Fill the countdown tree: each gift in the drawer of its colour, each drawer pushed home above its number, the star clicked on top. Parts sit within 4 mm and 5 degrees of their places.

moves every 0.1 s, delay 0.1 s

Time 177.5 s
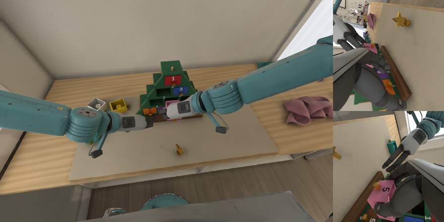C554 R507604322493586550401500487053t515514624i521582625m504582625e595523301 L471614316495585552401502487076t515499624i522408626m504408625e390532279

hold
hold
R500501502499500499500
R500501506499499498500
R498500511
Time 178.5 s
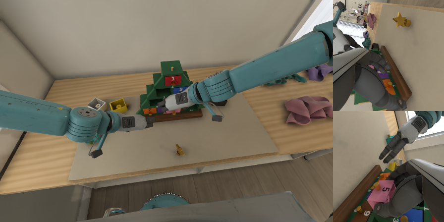C554 R506605331494587549401501486053t515514624i521582625m504582625e590519302 L471613316495585552401502487076t515499624i522408626m504408625e390532279

R499500510
hold
hold
R500500500t500511499i500493500m500496500 L487500490497488499500
R499500501t500504500i500498500m500499500 L473500482493475498500e480516481
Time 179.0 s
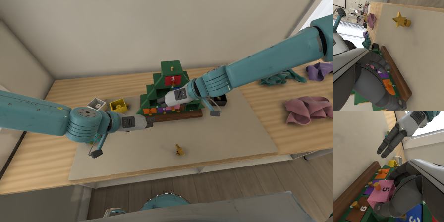C554 R505605335494587549401501486053t515514624i521582625m504582625e587518303 L471613315494585552401502485076t515499624i522408626m504408625e390532279

Rt500499500i500501500m500501500 L465500492490465497500e480515481
Rt500499500i500501500m500501500 L465501509489460496500e488508489
Rt500499500i500502500m500502500 L471501525490458494500e500504500
Rt500498500i500502500m500503500 L478500535491457492500e507504508
Rt500493500i500505500m500506500 L482499540493457490500e512505512
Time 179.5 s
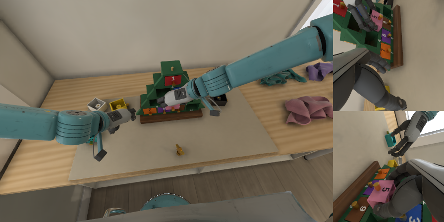C554 R505605335494587549401501486058t515511624i521584625m504584626e587518303 L453614318476594524434502425076t515499624i522408626m504408625e383537273

R501500498t500490500i500509500m500509500 L484500540494457489500e513506513
R502501485i500506500m500506500 L484500540496457489500e514507513
R505503472i500503500 L482500540498458489500e514509512
R513506472 L481501541500459488500e514510511
R522507480 L482505541502462489500e515511511
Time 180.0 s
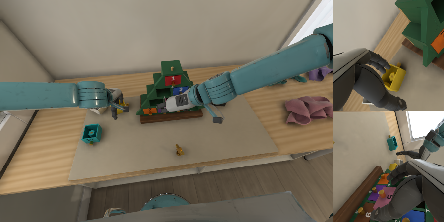C554 R507605327494587549401501486075t515502625i521592625m504592626e591520302 L444614338489599499508500400076t515499624i522408626m504408625e390541279

R527507489 L486511533503470492500
R527507496 L491516521502480495500
R516504504 L495512510502491498500
R505502511
R498500517 L500501501501500500500
